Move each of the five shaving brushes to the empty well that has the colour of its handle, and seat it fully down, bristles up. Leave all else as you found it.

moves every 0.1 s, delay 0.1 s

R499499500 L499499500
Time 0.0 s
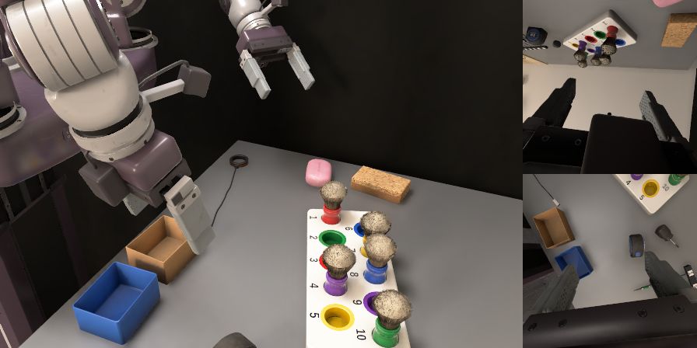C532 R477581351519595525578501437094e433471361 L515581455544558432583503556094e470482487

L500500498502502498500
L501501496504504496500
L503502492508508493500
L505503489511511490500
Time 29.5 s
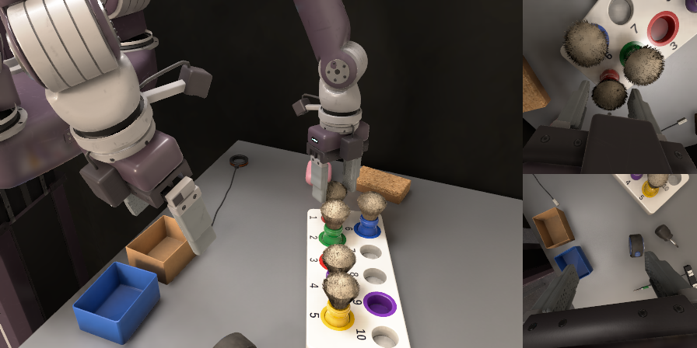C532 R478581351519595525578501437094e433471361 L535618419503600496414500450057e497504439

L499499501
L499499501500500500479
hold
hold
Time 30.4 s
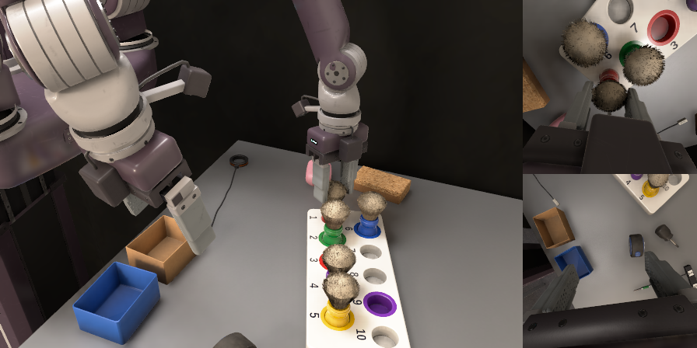C532 R477581351519595525578501437094e433471361 L535617419503600496414500450047e497503440

L499468500
L500479501
L500491501
hold
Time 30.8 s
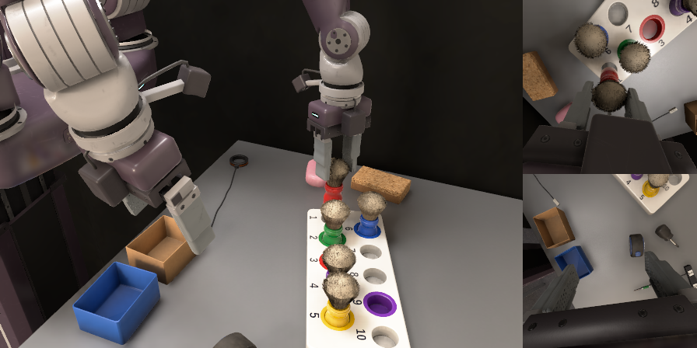C532 R477581351519595525578501437094e433471361 L535605419503600496414500450047e493495441

hold
L499488500
L498475499499500500500
L498463493
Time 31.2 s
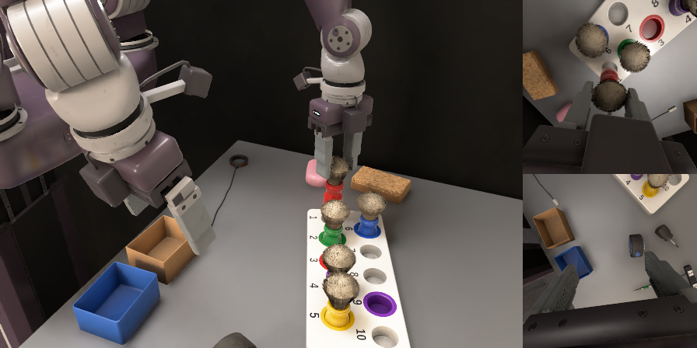C532 R478581351519595525578501437094e433471361 L535602419503600495414500450047e491492442

L497459485
L497464470
L496477458499500500500
L495495451
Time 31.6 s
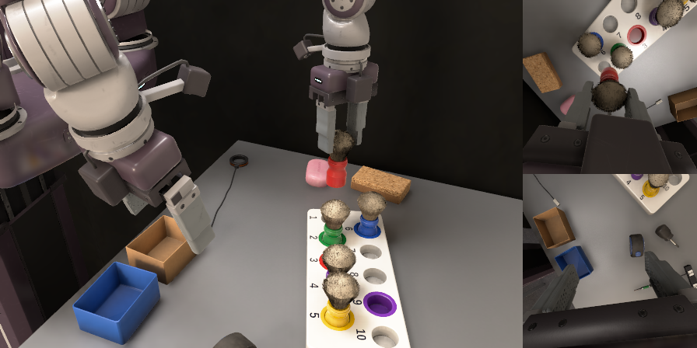C532 R477581351519595525578501437094e433471361 L534587410503600495414500450047e486487439

L495512452
L496528464
L497538477
L498538490498500499500
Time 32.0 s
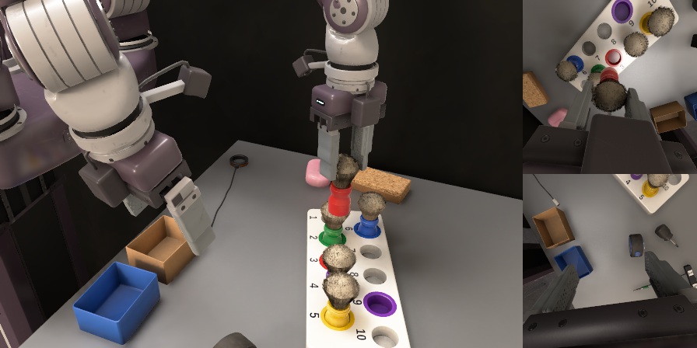C532 R477581351519595525578501437094e433471361 L533594392502600495414500450047e487497429

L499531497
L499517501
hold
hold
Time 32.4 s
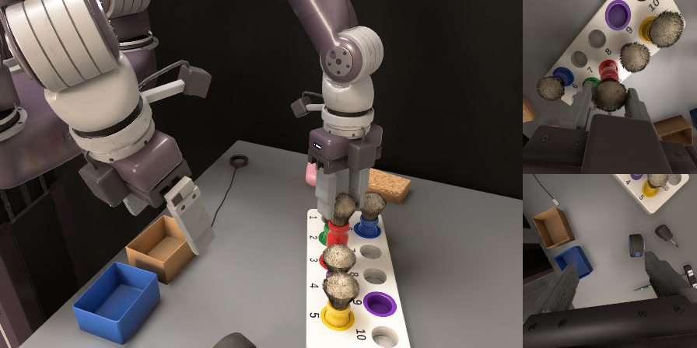C532 R477581351519595525578501437094e432471362 L532605390503600493414499450047e489503427

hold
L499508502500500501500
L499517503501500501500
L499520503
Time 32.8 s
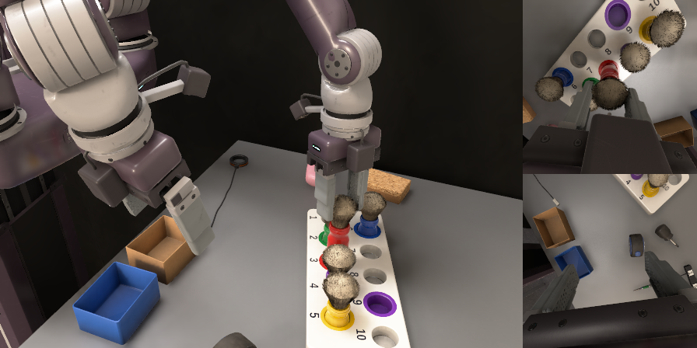C532 R477581351519595525578501437094e433471361 L532606390503600493414499450047e490503427

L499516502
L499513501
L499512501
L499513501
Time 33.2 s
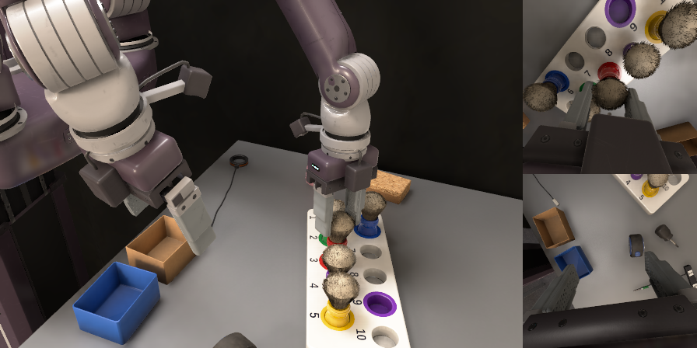C532 R477581351519595525578501437094e433471361 L532614391502600494414499450047e491509425

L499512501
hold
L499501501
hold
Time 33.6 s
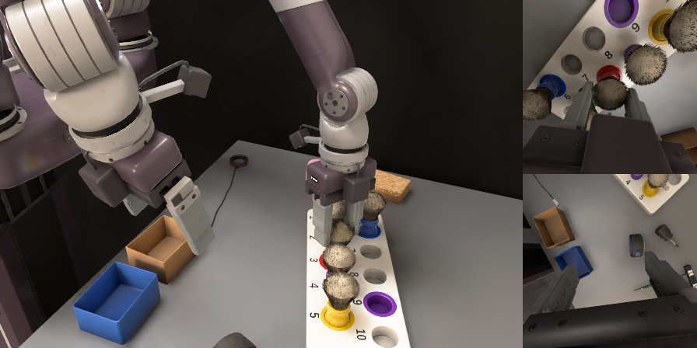C532 R477581351519595525578501437094e433471361 L532618390502600494414499450047e492512424

hold
L500503501
L500504501
hold
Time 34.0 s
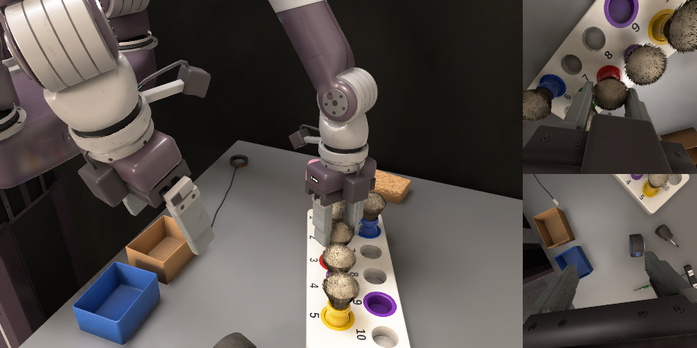C532 R477581351519595525578501437094e433471361 L532618390502600494414499450047e492512424

hold
hold
L499505501500500500510
hold
